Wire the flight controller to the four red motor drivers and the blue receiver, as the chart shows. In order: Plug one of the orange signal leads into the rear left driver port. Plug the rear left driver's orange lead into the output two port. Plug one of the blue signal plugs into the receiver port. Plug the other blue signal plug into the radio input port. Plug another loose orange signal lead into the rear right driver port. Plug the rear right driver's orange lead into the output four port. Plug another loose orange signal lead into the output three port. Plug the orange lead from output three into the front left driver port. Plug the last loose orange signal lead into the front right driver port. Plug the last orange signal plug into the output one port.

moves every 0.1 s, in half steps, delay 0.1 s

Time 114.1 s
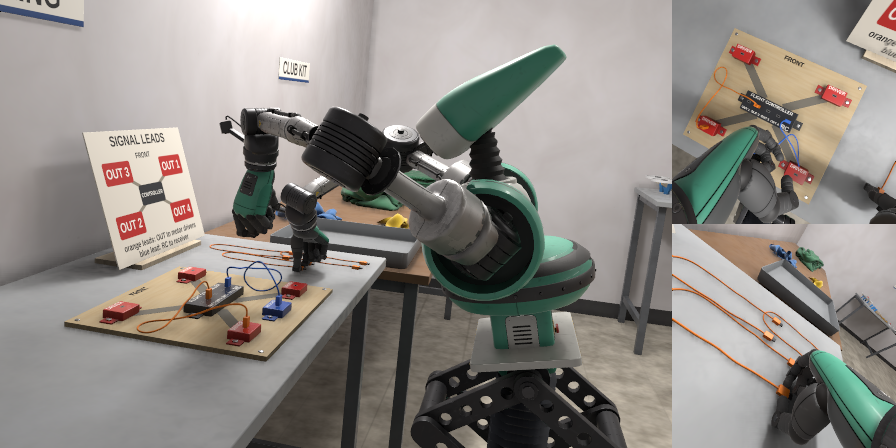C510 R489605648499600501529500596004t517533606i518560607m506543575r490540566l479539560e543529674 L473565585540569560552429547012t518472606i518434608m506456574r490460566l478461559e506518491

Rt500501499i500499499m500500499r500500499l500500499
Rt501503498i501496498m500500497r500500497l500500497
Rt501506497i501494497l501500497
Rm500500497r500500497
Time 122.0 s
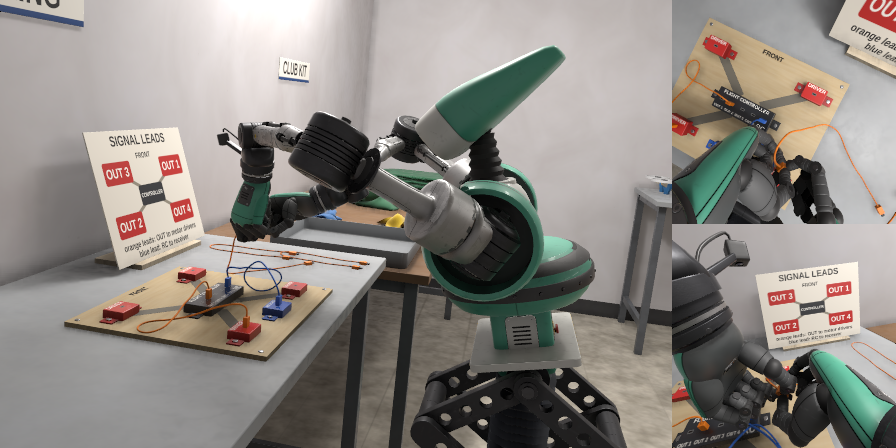C510 R467572597448571452425488565003t518534606i519558608m506545563r490543556l478542551e549523676 L470572599540567562551427546000t518462606i519444608m506456566r490460558l479460553e501520502

Rt500497500
Rt500497500i500502500 Lm500499498r499499499l500499499
Rt499493501i499508500m500499503r500499502l500499502
Rt499490500i498513500m500498507r500499503l500499503
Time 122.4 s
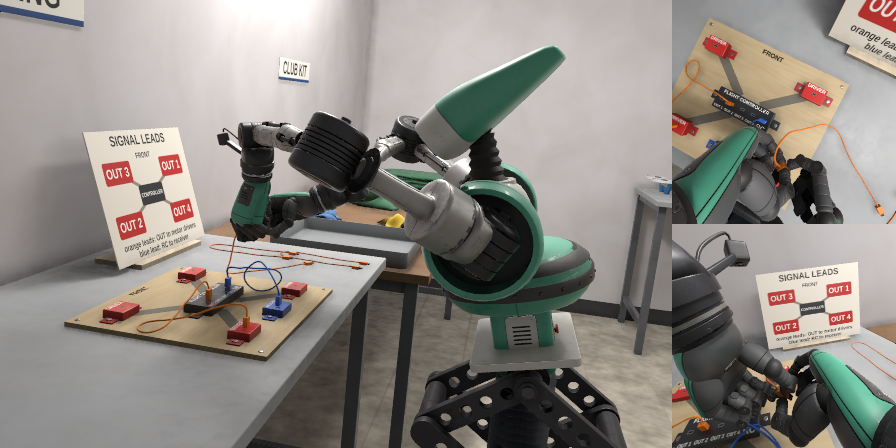C510 R467572597448571452425488565008t518531606i519561608m506545563r490543556l478542551e549523676 L470572599540567562551427546000t518463606i519444608m506455563r490459557l479459551e501520502

Rt498485503i497517500m500498507r500498506l501498506 Lr500499499l500499500
Rt497486507i497516506m500499507r500500504l500499503
Rt497490506i498510506m500500505r500501504
Rt498495504r500500502l500500502
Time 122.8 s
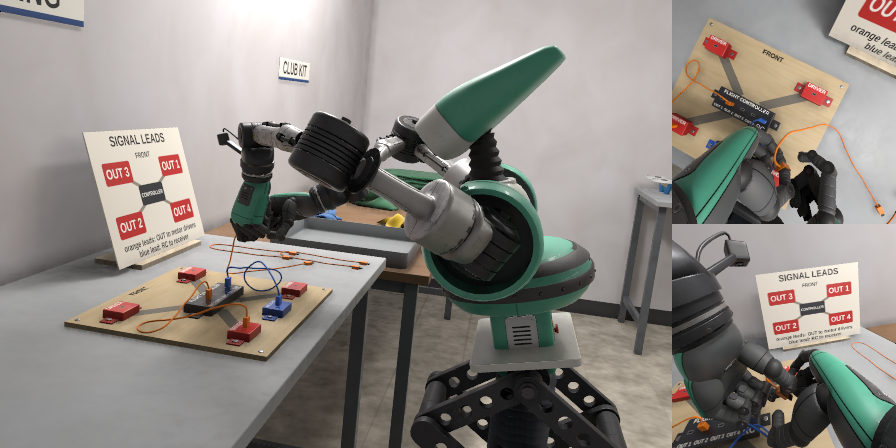C510 R467572597448571452425488565033t515514611i515581612m506543572r490542562l478540556e548523676 L470572599540567562551427546000t518463606i519444608m506455562r490458556l478458551e501520502

Rr500500502
Rt501499500
Rr500499501l501500501
Rt501500500r500499501l501500501
R503498503
R510496509m500500501r500499501l500499501
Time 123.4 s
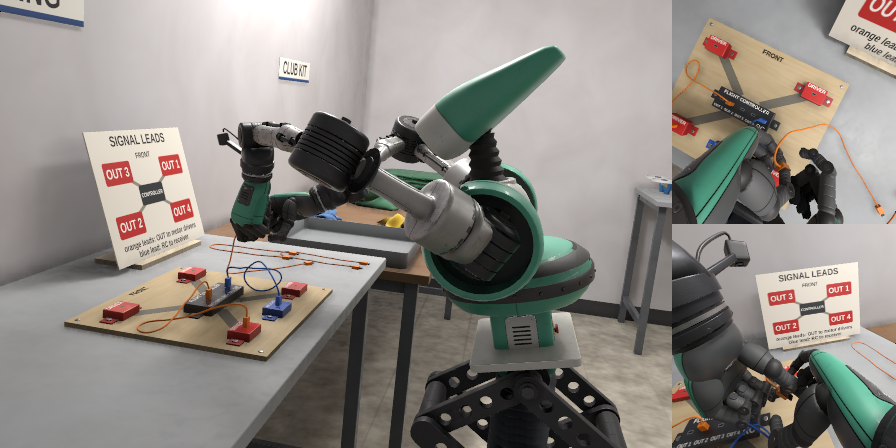C510 R467572597448571452425488565037t515511613i515583614m506543574r490541565l479540558e548523676 L470572599540567562551427546000t518463606i519444608m506455562r490458556l478458551e501520502

R518494519
R530492531
R538490541 L502500499
R542488546 L506500498498504505500
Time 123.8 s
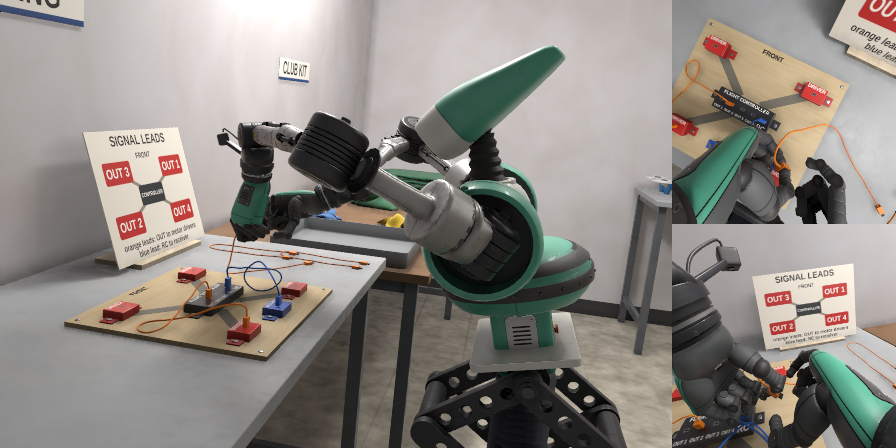C510 R472571602448571452425488565037t515511613i515583614m506543575r490540566l478539559e556524683 L470572599540567562551427546000t518463606i519444608m506455562r490458556l478458551e501520502

R539490545503496501500 L512502497495512510500
R530494538504490500500e561514536 L517506495493520516500e507486497
R518500529507482502500e555516530 L521508494492524518500e509484496
R506508521510474503500 L524508495491526521500
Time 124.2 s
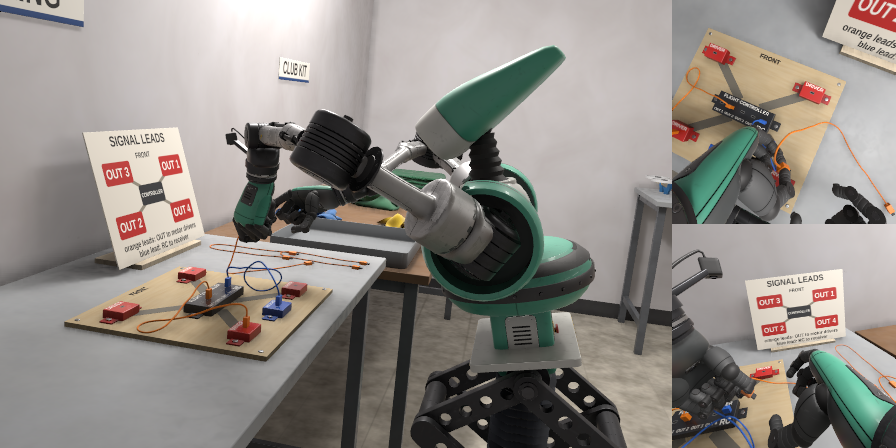C510 R478569610449571452423486562037t515511613i515583614m506543575r490540566l478539559e566526689 L472573598540572557559432544000t518463606i519444608m506455562r490458556l478458551e502519502

R500514515512468504500 L526510494492528523500
R494514513514466503500 L526512494490528523500
R494514511515466500500 L525512492490528523500
R493514509513466501500 L528510493490528523500
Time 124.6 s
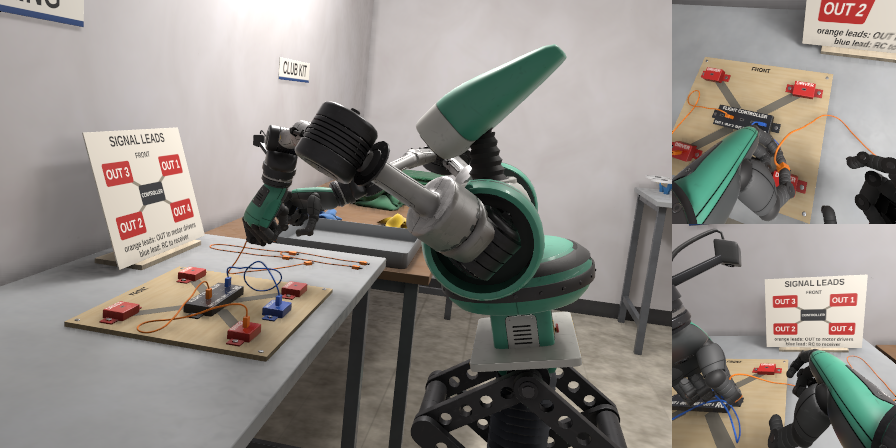C510 R479572613458574448412480542037t515511613i515583614m506543575r490540566l478539559e574531694 L477576596538582544577446534000t518463606i519444608m506455562r490458556l478458551e503516501

R495512510514464503500 L528510493492528523500
R504512509514464503500 L528510493492528523500e512484497
R517512506514466503500e523512508 L528510493490528523500t502479486i505521484r500499499
R534510499514466503500e528520511 L528510493490528523500
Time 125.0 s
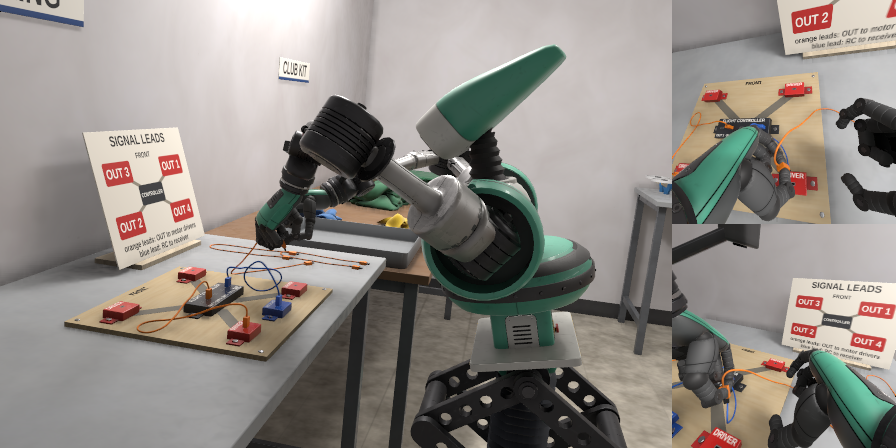C510 R479575615471579447404475516037t515511613i515583614m506543575r490540566l478539559e578532695 L483579594531590531591463519000t518463606i519444608m506455562r490458556l478458551e505513500

R550508495514464503500e535528512 L528512493490528523500
R557506492514464503500e540534514 L524514495490528523500
R562506493514464503500 L519516499492528523500
R564508492514464503500 L513522499492528523500
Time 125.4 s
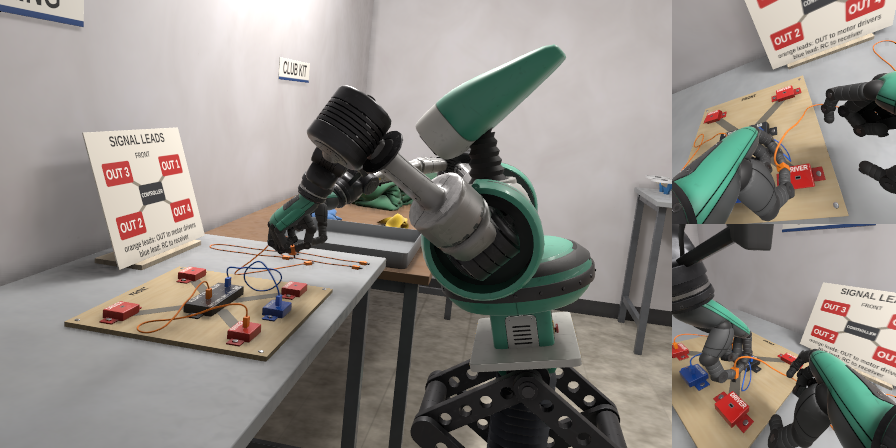C510 R489577615482584449404473489037t515511613i515583614m506543575r490540566l478539559e585538697 L488581592519596518598480501000t518463606i519444608m506455562r490457556l478458551e508510500

R561508491514464503500 L506526500490526523500
R550514491514466503500 L504526500492526523500
R538520493512470504500 L503522501493524520500
R520520496509478501500 L503518501494516513500
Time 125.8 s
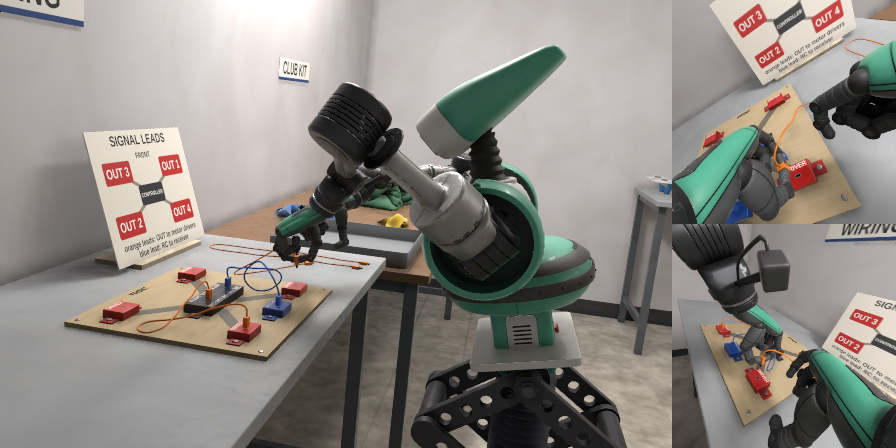C510 R501579614492589455411472463037t515511613i515583614m506543575r490540566l478539559e592543699 L489587592505599509598496482000t518463606i519444608m506455562r490457556l478458551e507509501

R508516499506486500500 L503510501497510508500
R502508499
hold
L500500500
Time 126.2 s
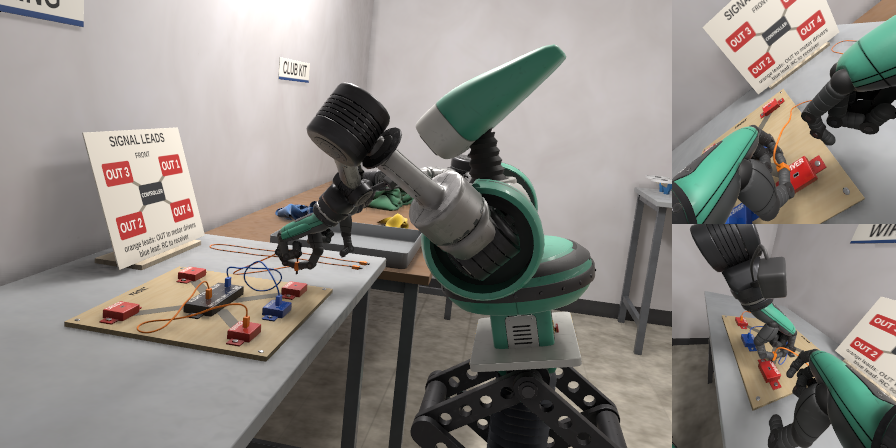C510 R504583613496591458416474452037t515511613i515583614m506543575r490540566l478539559e592544699 L489589592499600506596503473000t518463606i519444608m506455562r490457556l478458551e507510502

hold
Rt504506503i506493504
Rt505524501
Rt505531500i504493504
Rt503532497i500493503
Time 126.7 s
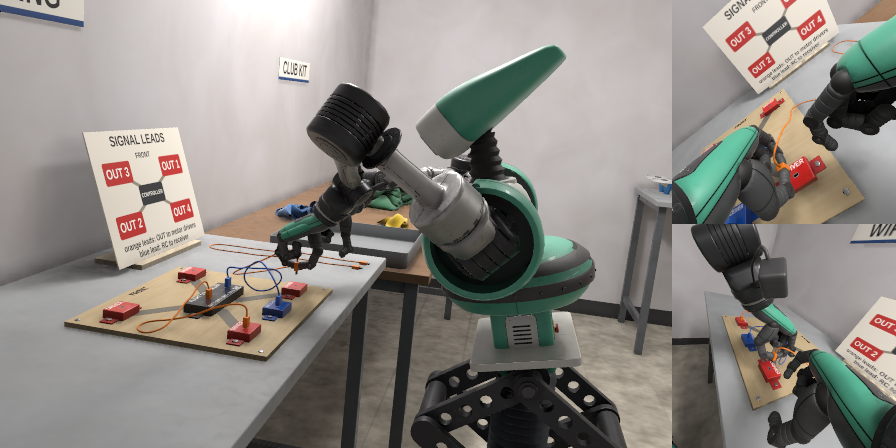C510 R504583613496591458416474452021t519524616i520577618m506543575r490540566l478539559e591544699 L489590592499600506596502473000t518463606i519444608m506455562r490457556l478458551e507510503

Rt504531492i500496503
Rt504531488i500499503
Rt503529484i500503502
Rt503522483i500505502
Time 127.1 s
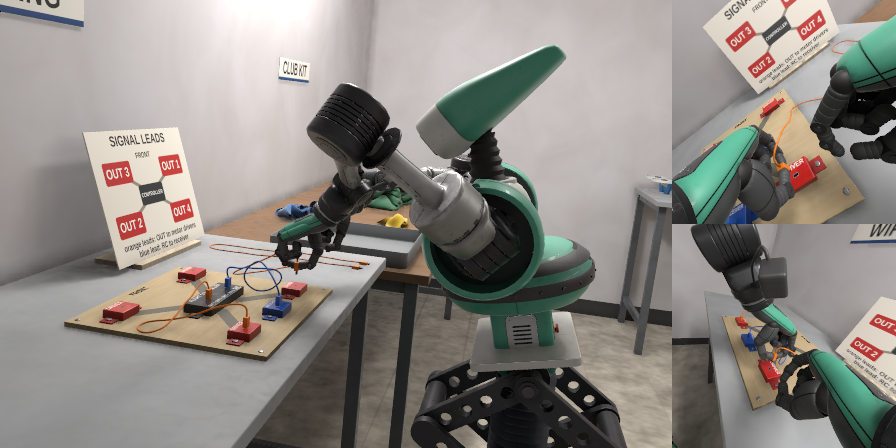C510 R504583613496591458416474452000t523559609i520573621m506543575r490540566l478539559e591544699 L489590592499600506596502473000t518462606i519444608m506455562r490457556l478458551e507510503

Rt503515483i500505502
Ri500504502
Ri500503502
Ri500503501
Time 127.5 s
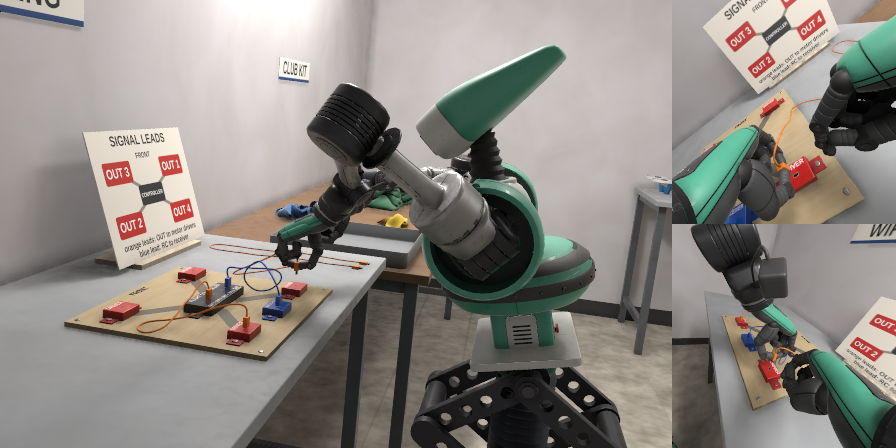C510 R504583613496591458416474452000t526577596i521581624m506545574r490540566l478539559e591544699 L489590592499600506596502473000t518462606i519444608m506455562r490457556l478458551e507510503

Ri500502502
R499500498i500502501 L502502499501500502500
R498504490i500502501 L502508499503498503500
R495508483i500503501 L500516500e498500505
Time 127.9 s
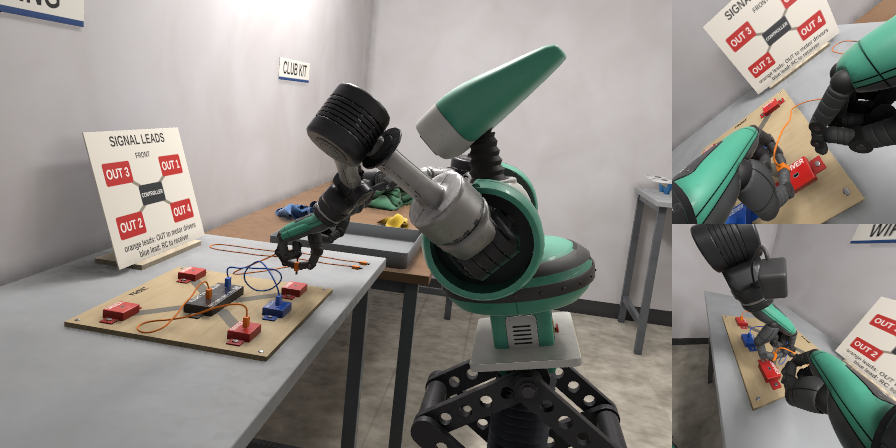C510 R504583613496591458416474452000t526579593i521590626m506543575r490540566l478539559e591544699 L489590592499600507596503473000t518462606i519444608m506455562r490457556l478458551e507510503

R492512475 L497522499505496502500e497502508
R488514470t500504495i500503501 L500522500
R488516470i500504500 L502520499
R491516471i500505499 L500514500
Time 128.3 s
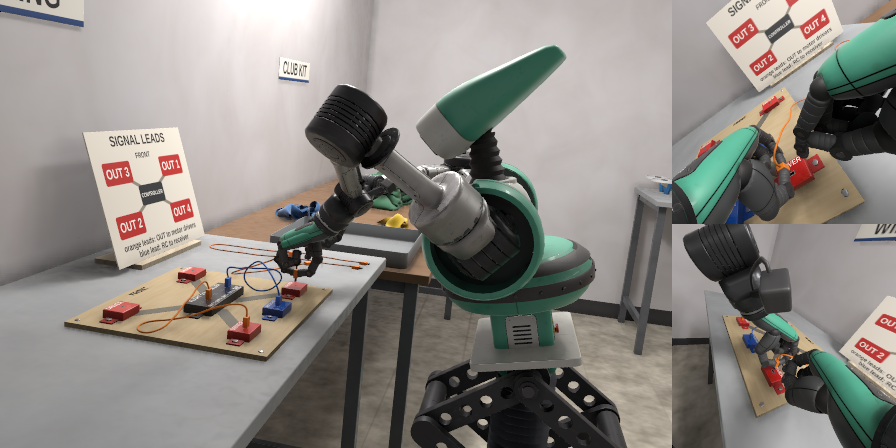C510 R503585608496591458416474452000t526580592i521596626m506543575r490540566l478539559e586541698 L489594592497600510597505476000t518462606i519444608m506455562r490457556l478458551e506510504

R493516477i500506499 L500510500
R495518483 L503508501t504477484i505522484
R497516486i500502499 L503508501
R498514490
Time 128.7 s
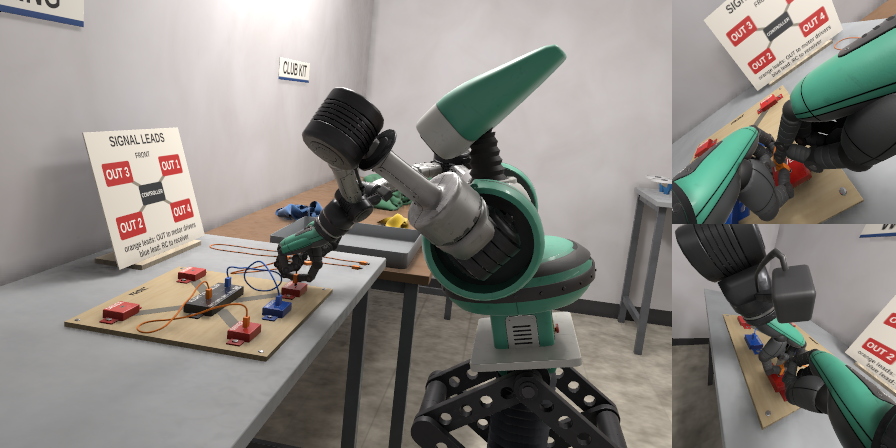C510 R501589603496591458416474452000t526581592i521606624m506543575r490540566l478539559e579539697 L489596592497599510597506476000t517462606i519444608m506455562r490457556l478458551e505511505

R500514494
R501516497
R502518499
R504520499
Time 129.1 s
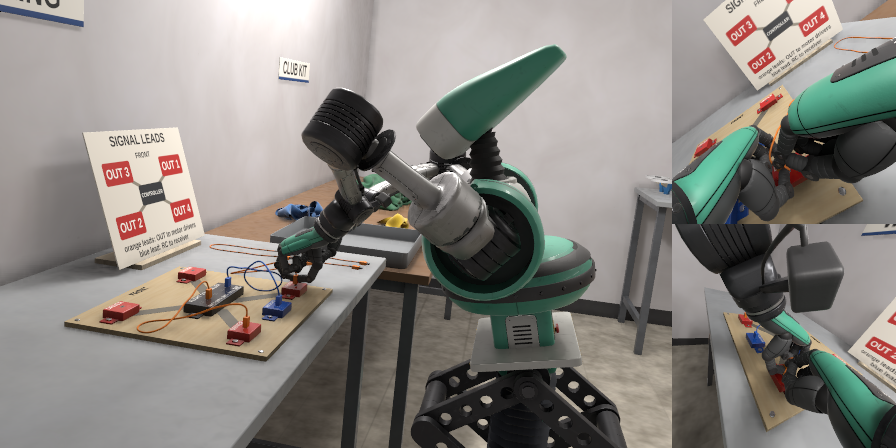C510 R501592602495591458417473452000t526581592i521607624m506543575r490540566l478539559e577539696 L489596592497599510597506476000t517462606i519444608m506455563r490457556l478458551e505512505

R504524499i500498501
R504526499
R506526498i499492503
R506524498i498486505 Lt504477483i506523482
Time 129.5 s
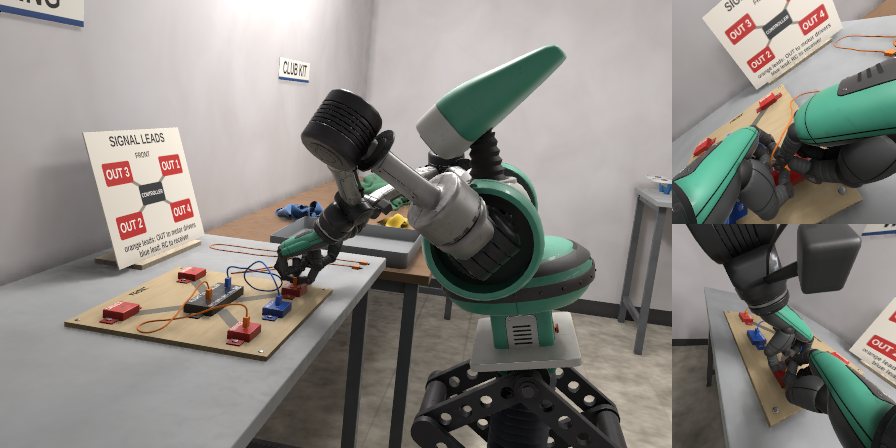C510 R501595601494590457417472452000t526582591i522612622m506543575r490540566l478539559e577540697 L489597592497599510597505476000t517462607i519444609m506455563r490457556l478458551e505512505

R504526499i497483505
R504526499i497483506
hold
hold
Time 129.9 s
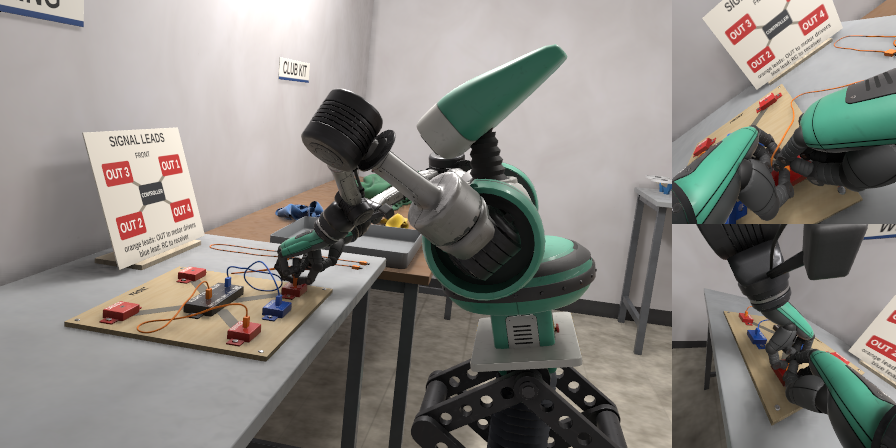C510 R501596601492589456417469453000t526583589i523615621m506543575r490540566l478539559e578542697 L489597592497599510597505476000t517462607i518444609m506455563r490457556l478458551e505512505

hold
L498500501
hold
hold
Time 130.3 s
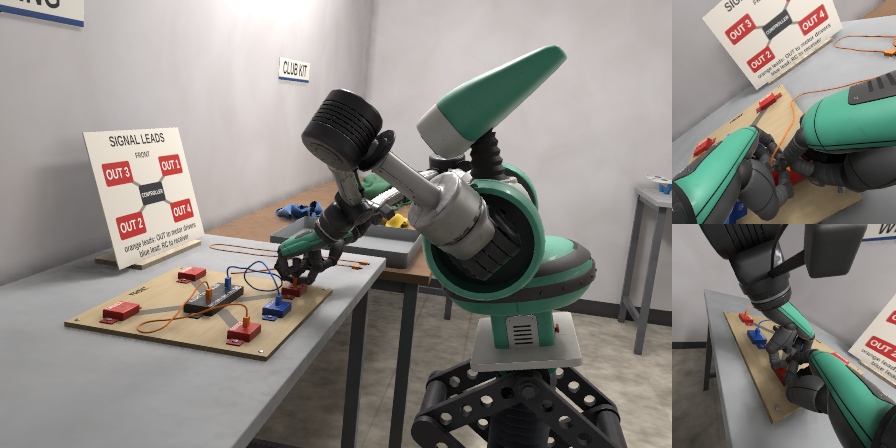C510 R501596601491589455418468453000t526583589i523614621m506543575r490540566l478539559e578542697 L489597592497599510597505476000t517462607i518444609m506455562r490457556l478458551e505512505

hold
R503524497 Li506523483
R503526497 Lt503485490i504515489m500501503r500501502l501501502
R503526497 Lt501498498i501501496m500502507r500501504l501503504
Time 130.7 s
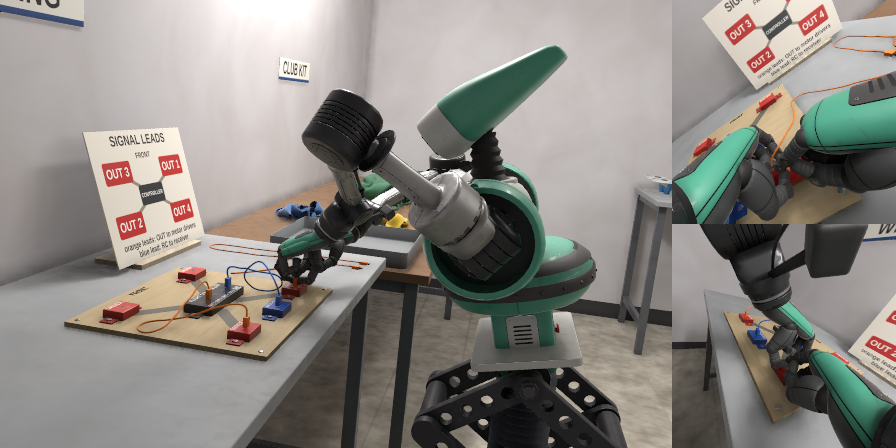C510 R501597601491589455418468453000t526583589i523615620m506543575r490540566l478539559e578542697 L489597592497599510597505476000t517462607i518444609m506455563r490457556l478458551e505512505

Lt500509500i499491499m500501507r500502509l500501505
R501516497 Lt500511501i499490499m500500505r500501505l500501504
R502506499 L497498499t500512502i498490500m500500504
R502492499 L499492496t500504500i499496500m500500505r500500502l500500502
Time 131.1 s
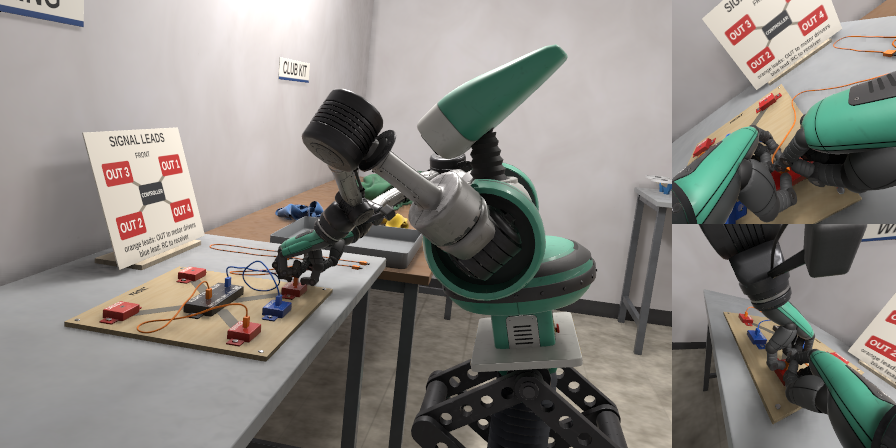C510 R501596601492589455417469453000t526583589i522614621m506543575r490540566l478539559e578543697 L489597592497599510597505476009t517471607i518435607m506457570r490459563l478460556e505512505

R503478501 L500482496t500500499i500500501m499499507l500500502
R505466507 L501468487m500499503
R508458514 L499460477i500501500r500501502
R507456529 L495460472m500500499l501500501
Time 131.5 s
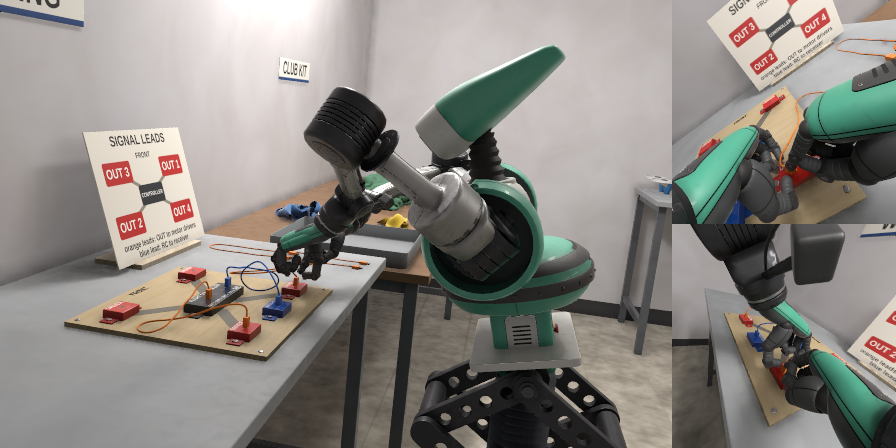C510 R502591603495590458416473452000t526580592i520603625m506543575r490540566l478539559e579541697 L489593590497599510597505476012t517472606i517434608m506456576r490459565l478460558e506511502

R509460544 L496468474m500500499
R506468547 L499482486
R504478542 L499494496l500501501
R501490523
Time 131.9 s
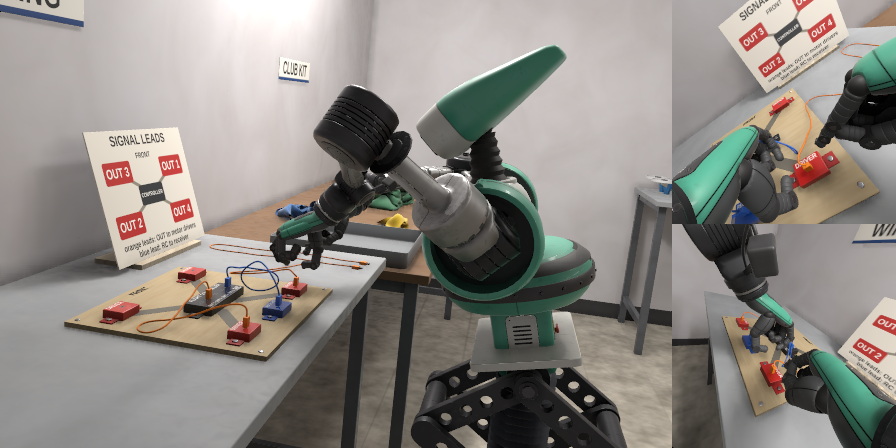C510 R504583611495591458416474452000t526580592i520603625m506543575r490540566l478539559e588543699 L489587586497599510597505476012t517472606i517434608m506456575r490460566l479460559e510510494

R501498508
hold
hold
R496498506502506499500t498491504i495498500 L500496500501496497500
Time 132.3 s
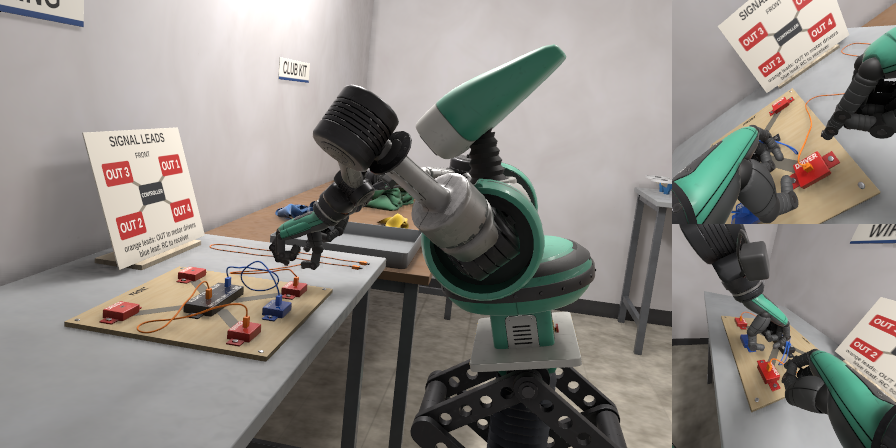C510 R504582613496591458416474452000t526580592i520603625m506543575r490540566l478539559e591544699 L488587586497599510597505476012t517472606i517434608m506456574r490460566l479461560e510510494

R489496515503512497500t494461514i495492500 L497490499503492492500
R481494529504520494500t492449514i496489500 L495482498506484487500
R472492539506528493500t493459509i499490499 L493476498508478482500
R469490547508534493500i500490491e501486497 L493470498508476477500
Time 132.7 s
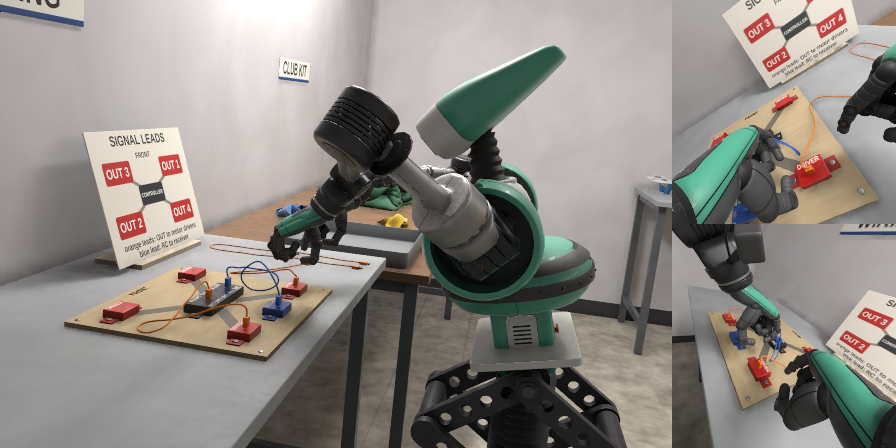C510 R501582618494592461411478461013t520540606i515592626m506543575r490540566l478539559e591544699 L488584586503599513599499484012t517472606i517434608m506456574r490460566l479461560e510510493

R467488547508536493500i501488483e494482496 L493470498508474476500
R465488548508536493500i501490484e490484497 L490470497508474477500
R466490550510536492500i501491491e485480495 L486474497508474477500
R466490550510536492500i501490498e483478496 L481474497508474476500
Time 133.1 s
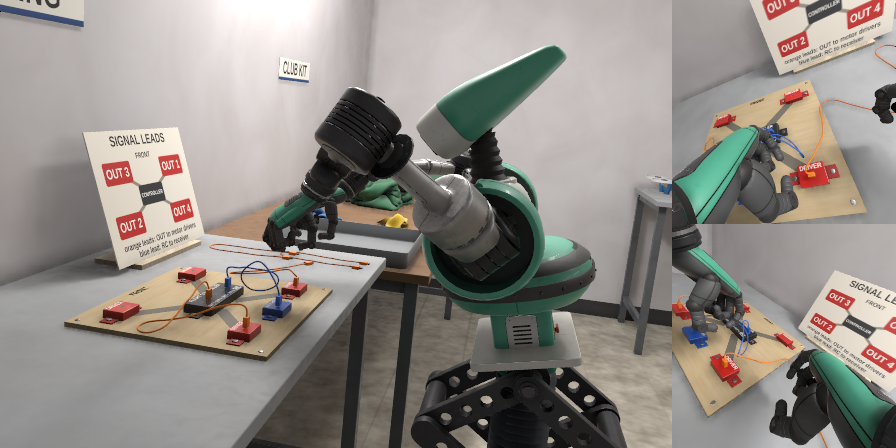C510 R493579628490594468402485484018t517528607i516578609m506543575r490540566l478539559e590541698 L486578586516596521598483503012t517472606i517434608m506456574r490460566l479461560e510511492

R467490547510536492500i500494500 L479476495508472476500
R472492548508536493500i500494500 L479476495508472477500
R478494547507536491500i500496500 L477480496508474477500
R491500549509536490500t500498499i501496498m500500499 L477480496508474477500
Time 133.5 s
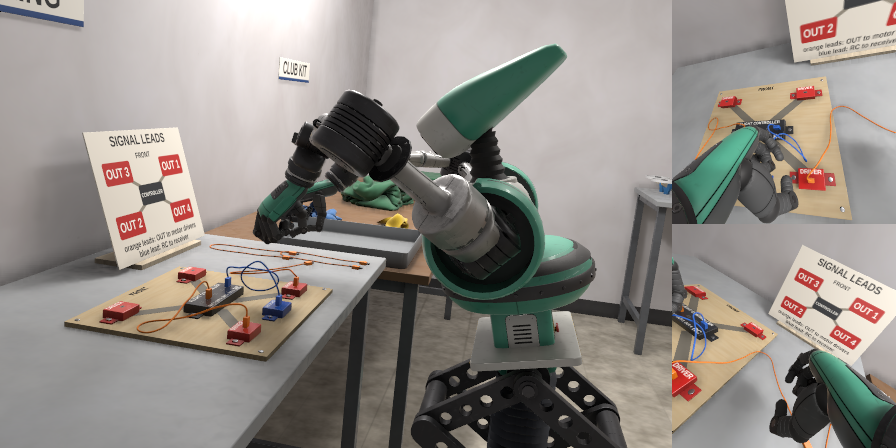C510 R487578639489596476401491510013t517528607i517569608m506543575r490540566l478539559e587537697 L482573585528591531591465521012t517472606i517434608m506456574r490460566l479461560e510512491

R504508548510536492500t501506497i502490496m500500497r500500498l501501498 L476478494508474477500
R516514547510536492500t500500499i500498499m500501500r500500501l501500500 L477478496508474477500
R523516547510534492500t501505499i501495499m500500499r500500499l501500499 L477478496508474477500
R524518549510534492500t500497502i499505502m500500502r500500501l500500501 L479480495508474476500
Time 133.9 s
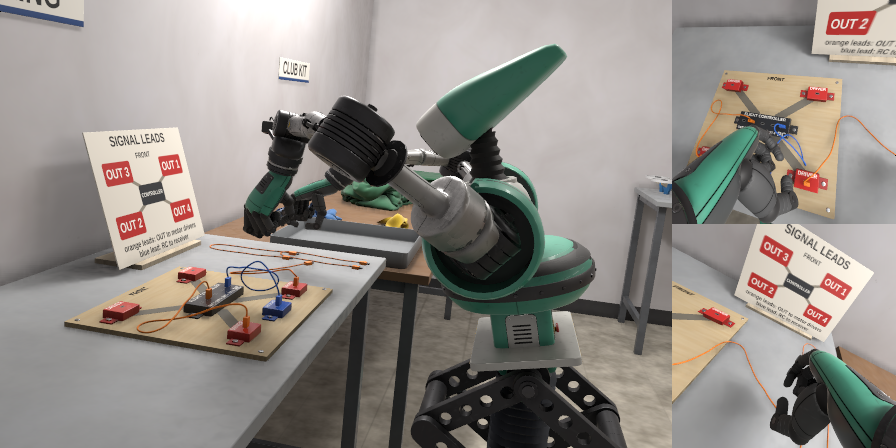C510 R488580650490598485407496536008t518530605i518563606m506544573r490540565l479539559e586536697 L478568585535583543579449535012t517472606i517434608m506456574r490460566l479461560e508514491

R523520547509536490500l500500501 L479482495508474476500
R521524541509536490500 L483490496508474477500
R516528535509534490500 L488498496507476480500
R511536522508534493500 L493506498507482484500
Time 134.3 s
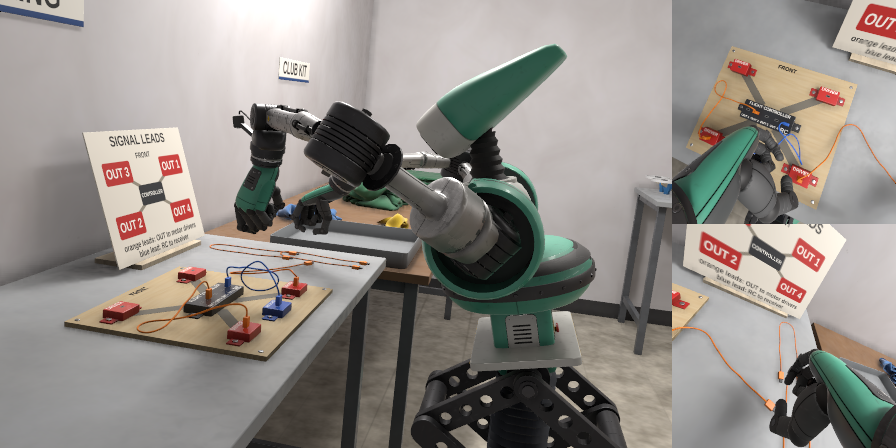C510 R493585660494600493419499559012t518528607i517566608m506543575r490540566l479539559e587537697 L474564585540574555560434545012t517472606i517434608m506456574r490460566l479461560e507516492

R504540509508532493500 L497508499505488490500
R501536502506524493500 L499506498
R500524500505514496500
R500512500502508499500
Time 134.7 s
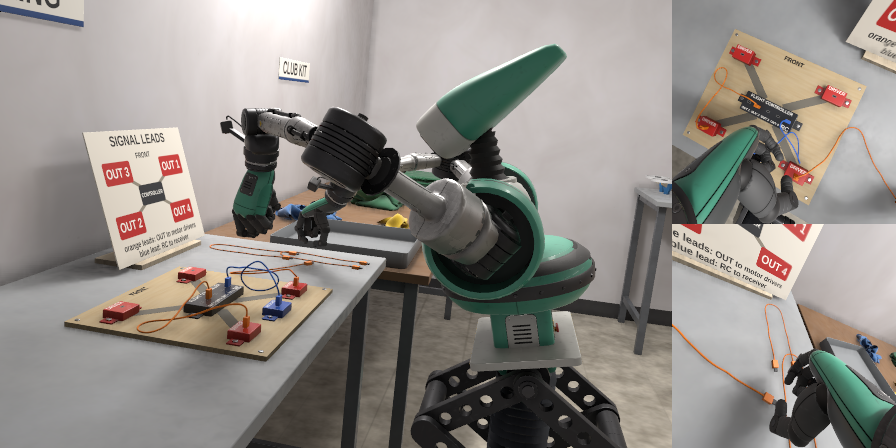C510 R493592662498600498433500574012t518528607i517567608m506543575r490540566l479539559e580535696 L473566585540570560553429547012t517472606i517434608m506456574r490460566l479461560e506518491

hold
hold
hold
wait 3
R502510499499496498500
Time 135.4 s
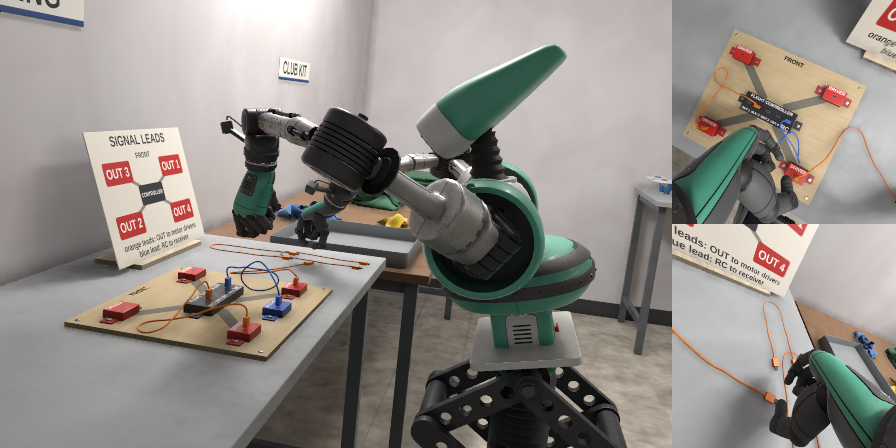C510 R493593662498600499434500575012t518528607i517567608m506543575r490540566l479539559e578534696 L473566585540570560553429547012t517472606i517434608m506456574r490460566l479461560e506518491

R502524499499494498500
R502538499500492500500
R503542501500492500500
R502538499
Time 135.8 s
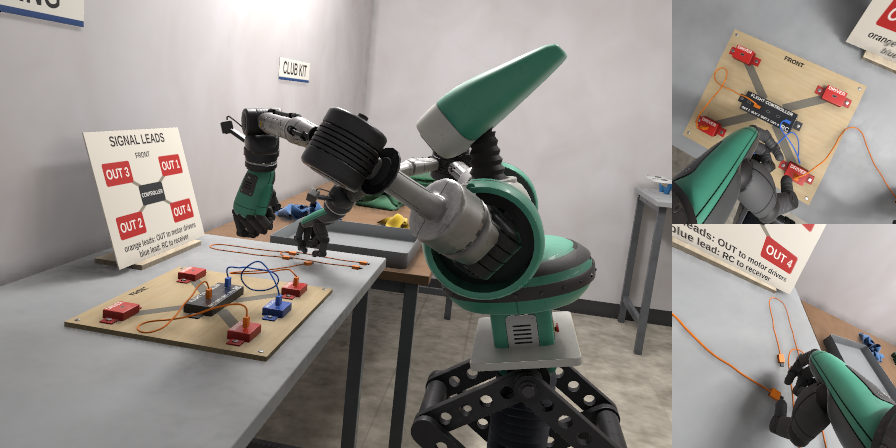C510 R494599662499600499431500572012t518528607i517567608m506543575r490540566l479539559e579536696 L473566585540570560553429547012t517472606i517434608m506456574r490460566l479461560e506518491

R500528500
R500518500e496512501
R500510500e497518503
Re498512501
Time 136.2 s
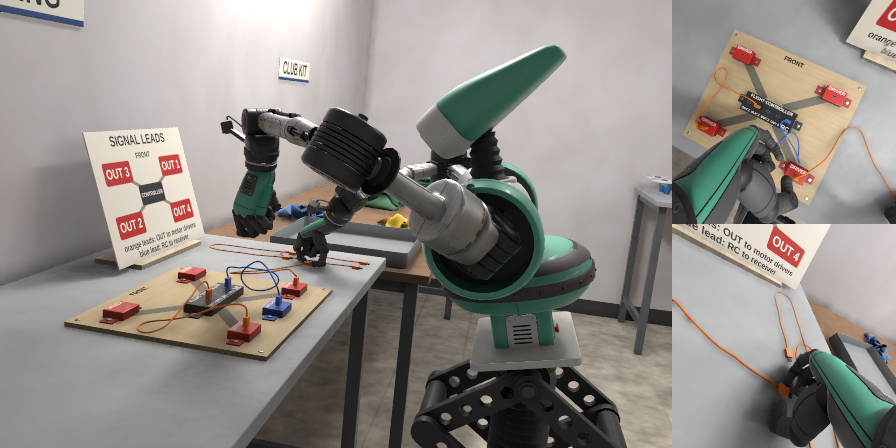C510 R494604662499600499430500571012t518528606i517566607m506543575r490540566l479539559e578539697 L473566585540570560553429547012t517472606i517434608m506456574r490460566l479461560e506518491

Ri500500501
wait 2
Rt500505500i500496501
hold
Ri500496500
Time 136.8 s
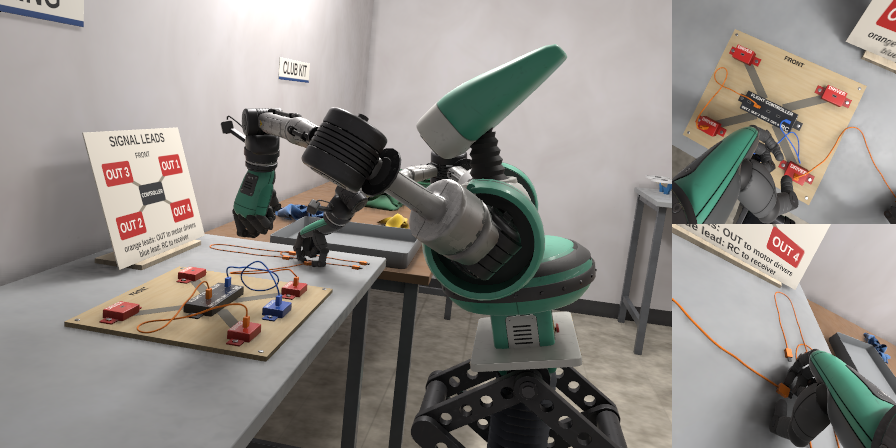C510 R494604662499600499430500572011t517528606i517566607m506543575r490540566l479539559e578540697 L473565585540570560553429547012t517472606i517434608m506456574r490460566l479461560e506518491

Ri500496500
Ri500496500
Rt500501500i500496501
Rt500502500i500496501
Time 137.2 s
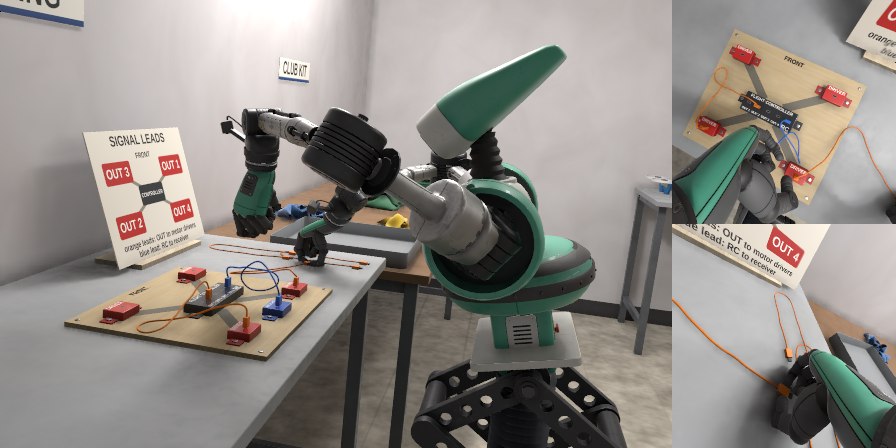C510 R494604662499600499430500572005t517533606i518561607m506543575r490540566l479539559e578540697 L473566585540570560553429547012t517472606i517434608m506456574r490460566l479461560e506518491

Rt500503500i500496501
Rt500499500i500499500
Rt501502498i501497498m500500498r500500499l500500499
Rt501506497i501495497m500500497r500500497l501500497
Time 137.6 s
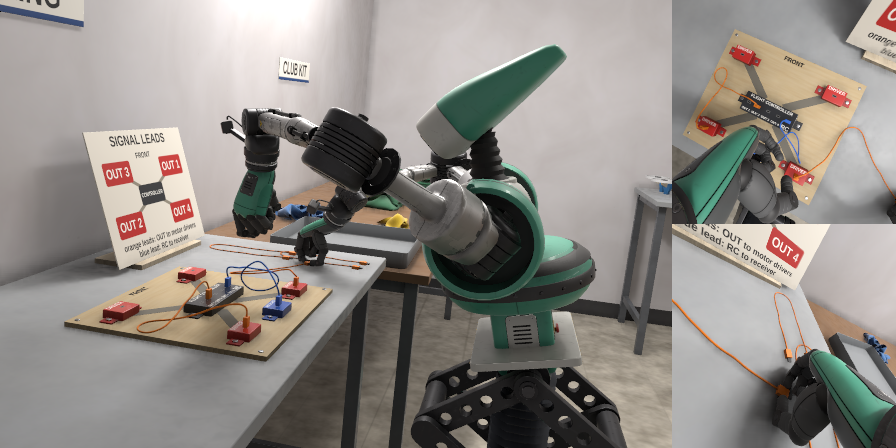C510 R493604662498600499430500572003t517533606i518559608m506543575r490540566l479539559e578540697 L473566585540570560553429547012t517472606i517434608m506456574r490460566l479461560e506518491

Rt501507497i501494497m500500497
Ri501494498m500500497r500500497l501501497
Rt500507497m500500497r500500497l501500497
Ri501493498m500500497
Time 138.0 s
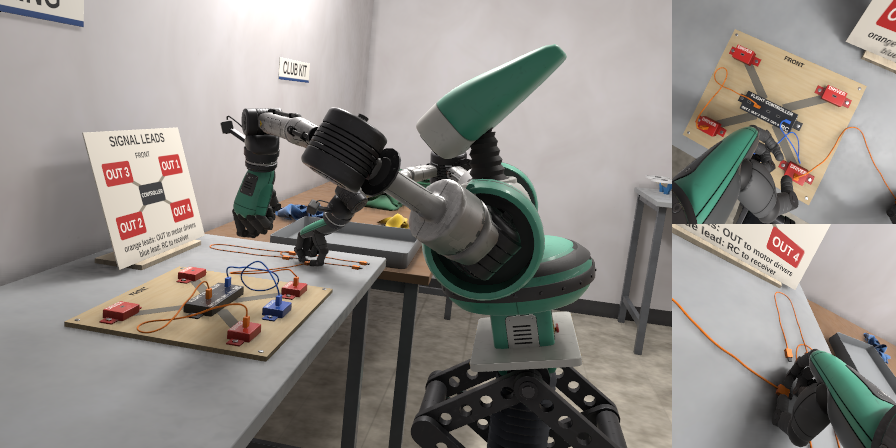C510 R494605662499600499430500572002t518534606i518559607m507544571r490540563l479539556e578540697 L473566585540570560553429547012t517472606i517434608m506456574r490460566l479461560e506518491

Rm500500497r500500497l500500498
hold
Rt501507497i501493497m500500497r500501497l500501498
R502500499
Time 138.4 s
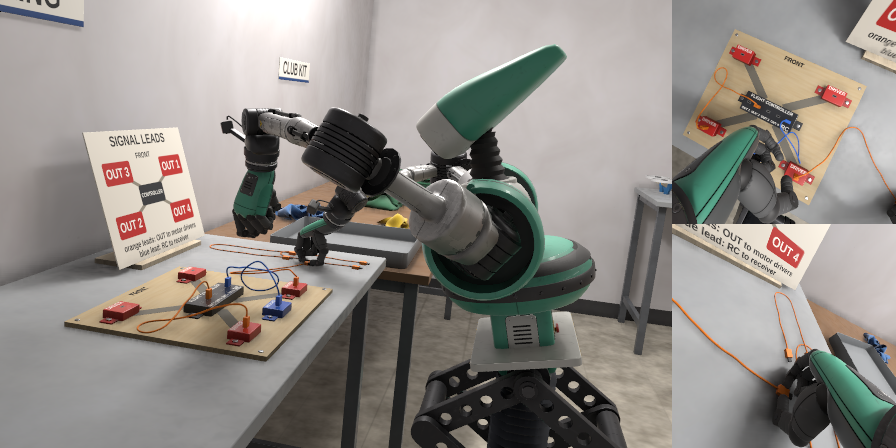C510 R493604662498600499430500572002t517534606i518559607m507544567r490540560l479540554e578540697 L473565585540570560553429547012t517472606i517434608m506456574r490460566l479461560e506518491

R502494499m500500497r500501498l500501498 L498500501500498500500
R502484499
R497470493499500503500 L500498500
R492456480496498506500m500501499r500501499l500501499
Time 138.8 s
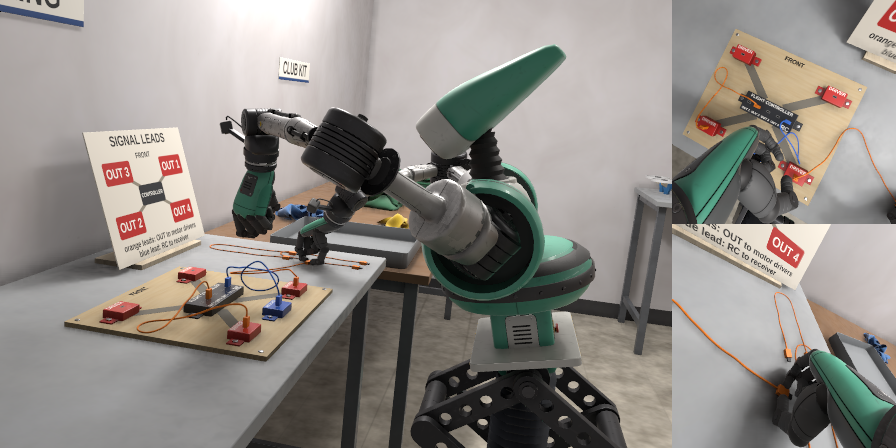C510 R494602662499600498430500571002t518534606i518558607m507544564r490541557l479541551e579540697 L473566585539570560552429548012t517472606i517434608m506456574r490460566l479461560e506518491

R487446462490498513500
R478436444486496519500 L500500500
R473434431483494522500m500501499r499501499
R470436424481494523500e478472487
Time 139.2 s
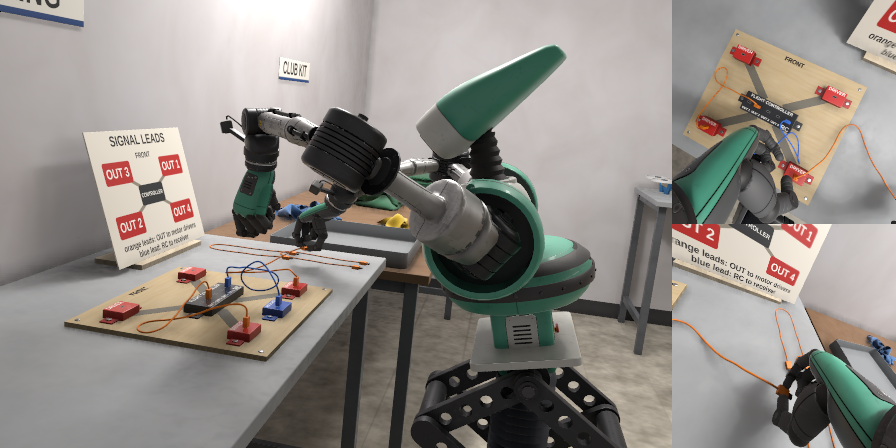C510 R491592654490599492429499570002t518534606i518558607m507545563r490542556l478542551e578537696 L473565585539570560552429548012t517472606i517434608m506456574r490460566l479461560e506518491

R468446418480496525500 Le503492503
R467460410480496525500
R465472406480494525500
R462480403480494525500
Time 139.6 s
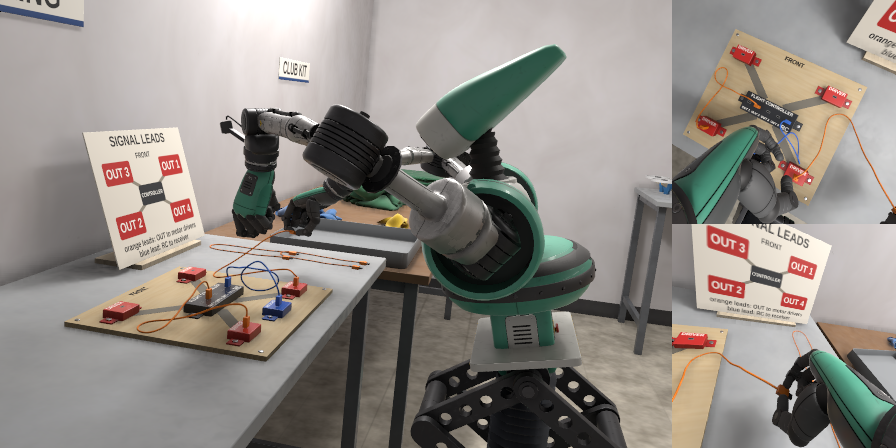C510 R483580636474594478427496568003t518534606i518558607m507545562r490542556l478542551e571532693 L473565585539570560552429548012t517472606i517434608m506456574r490460566l479461560e506517491

R461484401480494525500
R461484401480494525500e440488468
R463484405482494524500
R464486409482496524500
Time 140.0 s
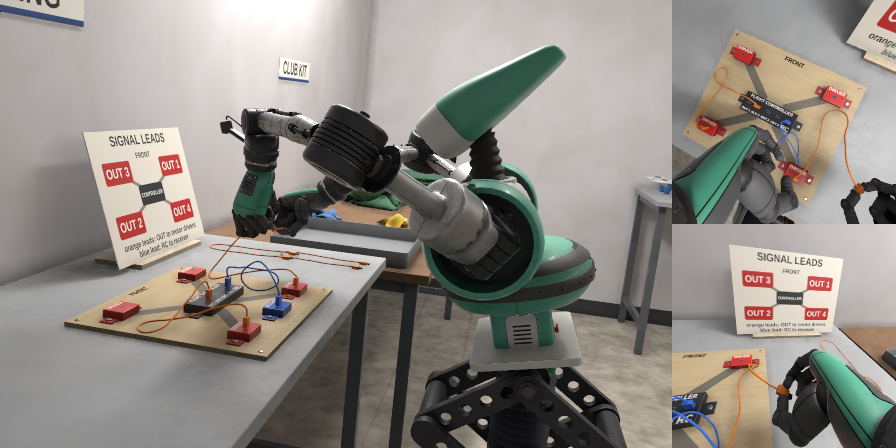C510 R474576615459584464425492566003t518534606i518558607m507545562r490542556l478542551e559530687 L473566585539570560552429548012t517472606i517434608m506456574r490460566l479461560e506517491

R471490421484496519500
R478492444489496515500
R488494468493498509500
hold
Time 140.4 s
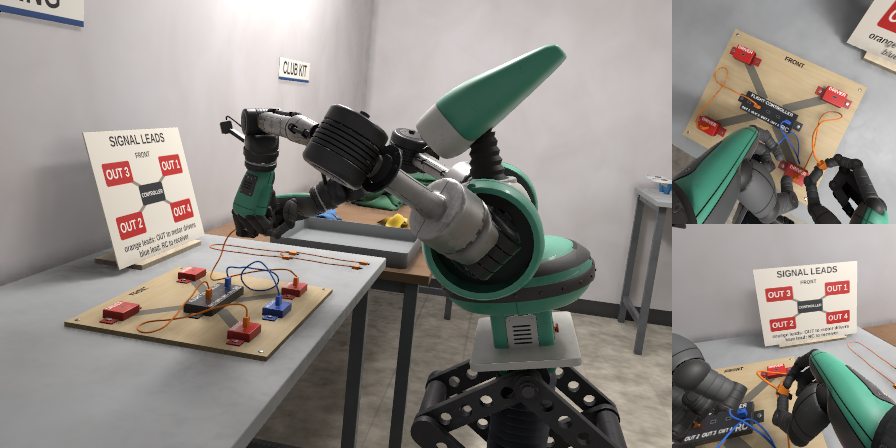C510 R467573598449573454425489565003t518534606i518558607m507545562r490542556l478542551e547530679 L473566585539570560552429548012t517472606i517434608m506456574r490460566l479461560e506517491

hold
hold
hold
hold
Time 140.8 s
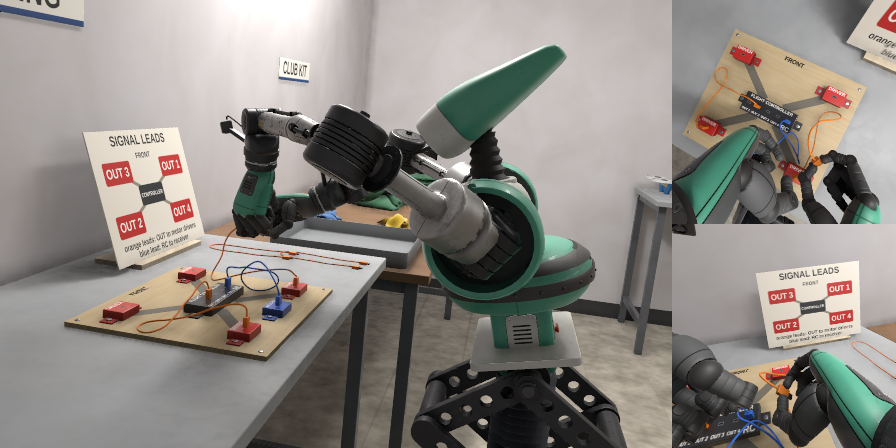C510 R467573596448571453425488565003t518534606i518558607m507545562r490542556l478542551e546531679 L473566585539570560552429548012t517472606i517434608m506456574r490460566l479461560e506517491

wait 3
L498504512501500497500
L494512524501498497500
L489520539501496497500
L486522546502496495500
